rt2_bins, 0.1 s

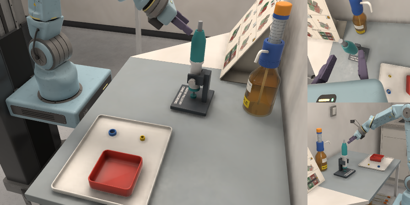R 548 -94 255, 73 25 -63, 32 -95 0, 58. Camera 664 -800 544, -22 78 -59, 96 28 0

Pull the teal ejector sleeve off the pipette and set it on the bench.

0 130 131 122 128 128 128 50
